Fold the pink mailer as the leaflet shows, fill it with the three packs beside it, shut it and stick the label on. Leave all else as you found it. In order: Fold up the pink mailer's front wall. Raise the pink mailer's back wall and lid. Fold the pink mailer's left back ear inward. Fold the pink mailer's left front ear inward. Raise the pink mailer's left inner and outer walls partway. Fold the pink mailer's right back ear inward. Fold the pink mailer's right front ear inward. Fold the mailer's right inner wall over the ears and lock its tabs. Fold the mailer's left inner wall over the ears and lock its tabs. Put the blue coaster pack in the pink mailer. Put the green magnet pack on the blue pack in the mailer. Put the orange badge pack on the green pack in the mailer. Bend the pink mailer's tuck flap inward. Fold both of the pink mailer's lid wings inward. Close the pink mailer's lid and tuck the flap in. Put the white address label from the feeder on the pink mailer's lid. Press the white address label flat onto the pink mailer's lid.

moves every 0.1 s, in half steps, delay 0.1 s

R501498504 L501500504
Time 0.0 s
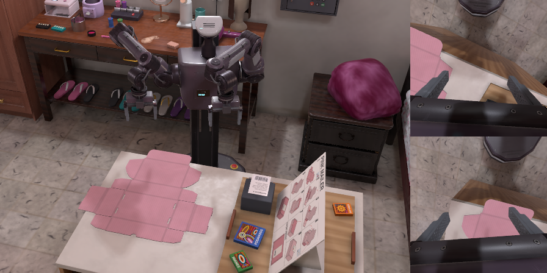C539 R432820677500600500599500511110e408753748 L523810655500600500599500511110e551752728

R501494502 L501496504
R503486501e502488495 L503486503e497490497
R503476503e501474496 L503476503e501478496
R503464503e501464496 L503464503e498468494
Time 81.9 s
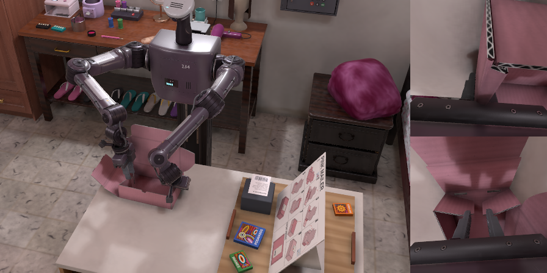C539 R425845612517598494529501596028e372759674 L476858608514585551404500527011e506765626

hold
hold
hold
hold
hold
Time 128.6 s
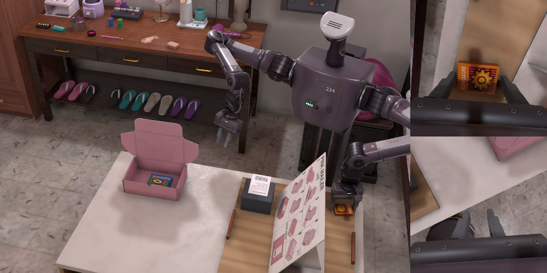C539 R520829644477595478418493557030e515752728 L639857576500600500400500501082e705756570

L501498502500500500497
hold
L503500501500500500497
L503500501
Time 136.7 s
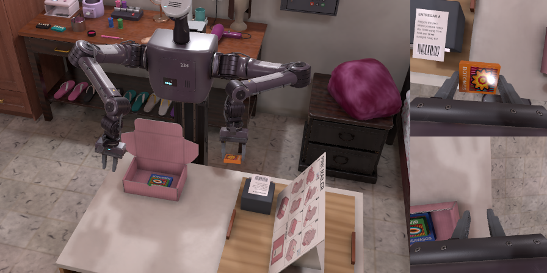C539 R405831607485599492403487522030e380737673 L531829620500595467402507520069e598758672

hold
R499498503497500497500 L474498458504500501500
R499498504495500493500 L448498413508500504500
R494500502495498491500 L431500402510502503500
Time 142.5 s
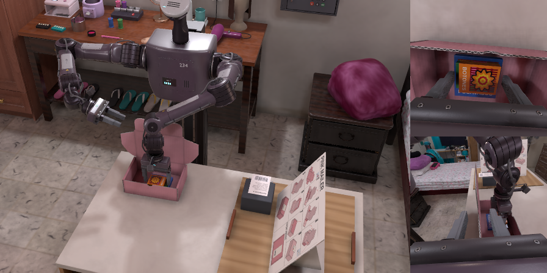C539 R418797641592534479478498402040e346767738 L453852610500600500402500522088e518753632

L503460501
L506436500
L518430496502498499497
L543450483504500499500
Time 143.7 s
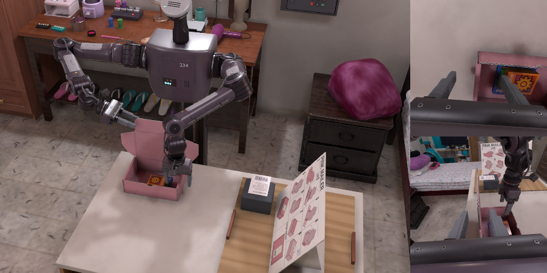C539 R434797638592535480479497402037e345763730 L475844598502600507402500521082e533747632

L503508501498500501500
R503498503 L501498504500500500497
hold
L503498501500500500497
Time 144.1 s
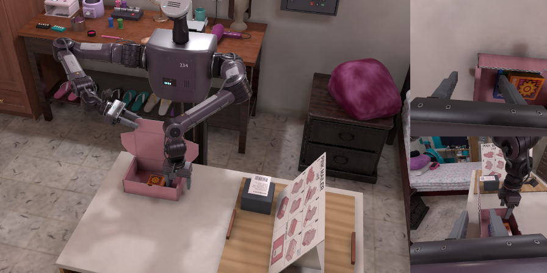C539 R436797638592534479479497402037e345762729 L475847598502600507402500522076e533749631

hold
L503500501500500500497
hold
R501498504 L503498503500500500497
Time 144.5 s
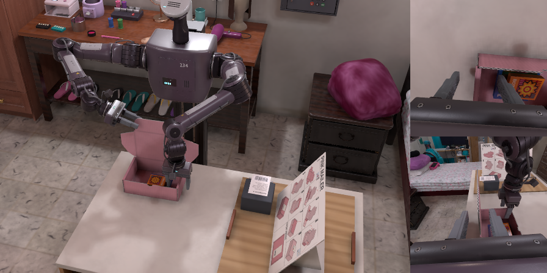C539 R436797638592534479479497402037e345762729 L475847598502600507402500522070e533749631

hold
L503498503500500500497
L505498502
L505498502498500501497
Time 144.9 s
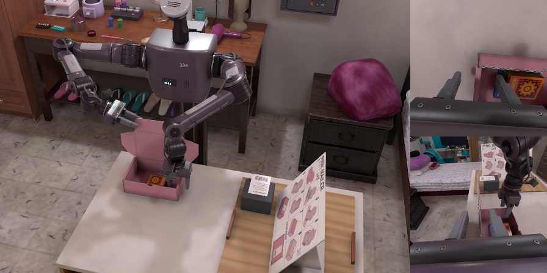C539 R436797638592534479479497402037e345762729 L475847598502600507402501522064e533749631

hold
L503498501500500500497
hold
R501498502 L503500501500500500497
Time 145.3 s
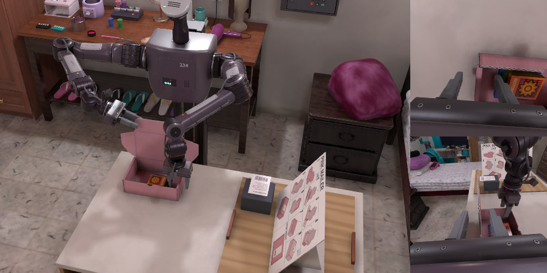C539 R436797638592534479479497402037e345762729 L476847598502600506402501522058e533749631

L503500503
L503498503500500500497
hold
L501498502500500500497
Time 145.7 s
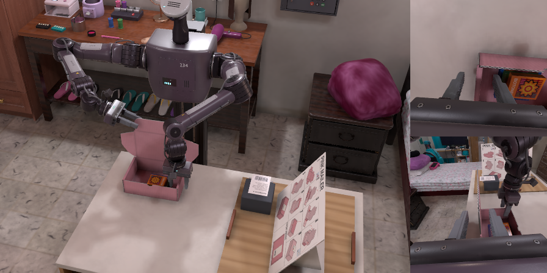C539 R435797638592534479479497402037e345762729 L476847598502600507402501522052e533749631

hold
L503500503501500502497
hold
L503498501500500500497
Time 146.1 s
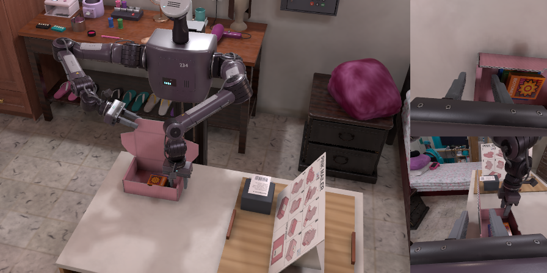C539 R435797638592534479479497402037e345762729 L476847598502600507402500521046e533749631

hold
L501500502500500500497
L503500503
L503498503500500500497
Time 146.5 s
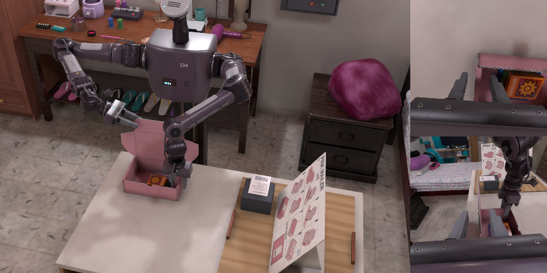C539 R435797638592534479479497402037e345762729 L475847598502600507402500522040e533749631

L503498501
L503498501498500501497
hold
L503498501500500500497
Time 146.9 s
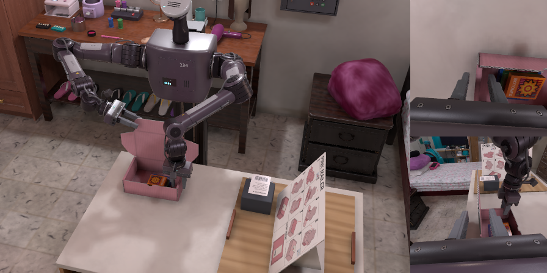C539 R435797638592534479479497402037e345762729 L476847598502600506402500522034e533749631

hold
R503498503500500500463 L503500503500500500469
R503498501 L503500503
L503500501500498500500
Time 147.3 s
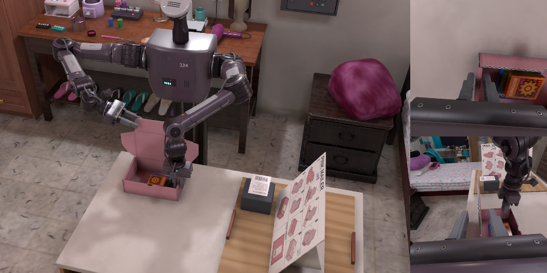C539 R436797638592534479479497402037e345762729 L476847598502600507402501522011e533749631

R500500494521500494500
R498502484554500489500
R498506477576500486500
R498510475588500484500
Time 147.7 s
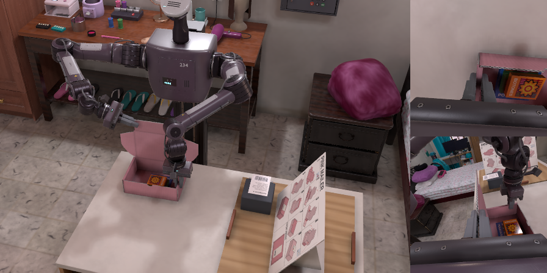C539 R435797636594533488480524405002e346760724 L476847598502600507402501521009e533749631

R499516479593498482500
R500522483595498481500
R500526487596498483500
R501528491594498483500
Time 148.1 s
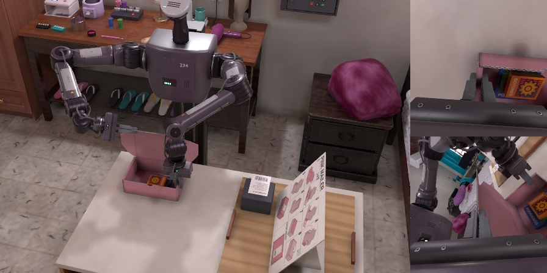C539 R434801630598519508489582444002e348763708 L476847598502600507402500521009e533749631

R503530497593498482500
R503530503593498482500
R505528507588498484500
R506526511579498484500
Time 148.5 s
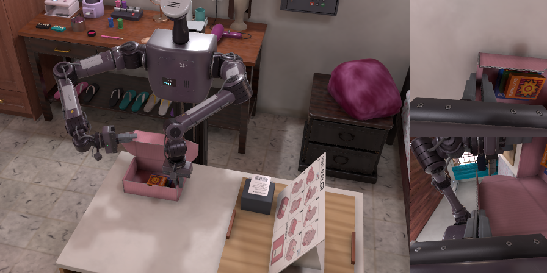C539 R433807629599495513503599512002e350778702 L476847598502600507402501521009e533749631

R505508507530498494500
R503486501461498510500
R504470499418498519500
R504466501407498518528 L503498501500500500517
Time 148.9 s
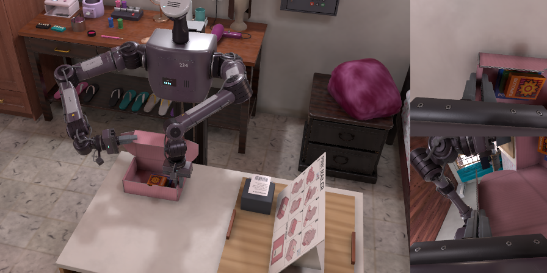C539 R433808629599496513502599513002e351782703 L476847598502600507402500521009e533749631

R503476503434500513500
R501490504474500505500 L501498504498500501500
hold
hold
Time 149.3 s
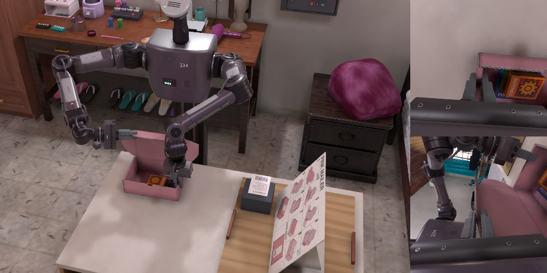C539 R433804629599509513494596474016e349770703 L476847598502600507402500521015e533749631

hold
R501498502500500500506 L503498501500500500504
R474496509501500502500 L504474501500498500500
R434496517503502508500 L507442502501496502500
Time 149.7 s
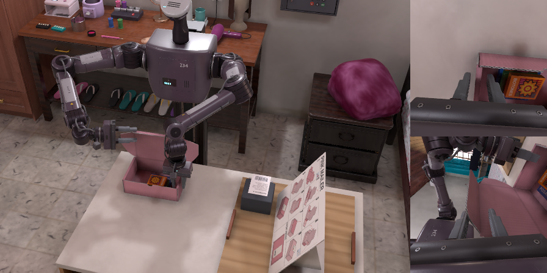C539 R433804629599509513494596474036e349770703 L476846598502600507402500521030e534749631

R425498521522508520500 L518434504500482506500
R437502520550516533500 L540444505501462510500
R451504517566526542500 L561460506503446516500
R456504514574532546497 L572468506507436519500e607512527
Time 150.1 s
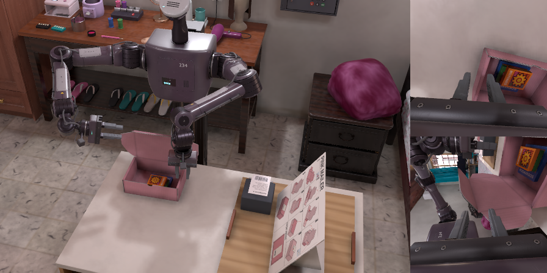C539 R417804633597524508476597501036e347763711 L481833599494600507400494500030e543745634

R457504515575540543500 L570472511511432519500e604516535
R455508516572546542500 L562472518514430521500e598522543
R462514518570552541500e500482517 L549472531516430520500
R473518520565558540500e500486519 L541470543520432520503
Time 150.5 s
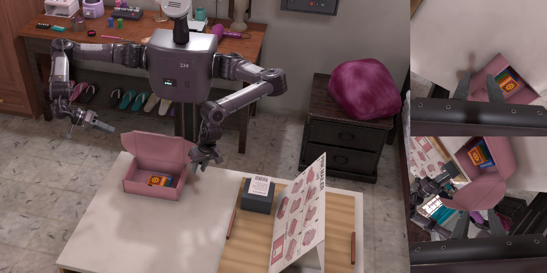C539 R407806636586552499459568561033e347757717 L496827601475597507416482448030e568748642

R487526522560564538500 L533472556524434519500
R497534522557568535500 L524474568526434520500
R506538523552572532500 L518474574529436522500
R509540524547576530500 L512474576533438520500
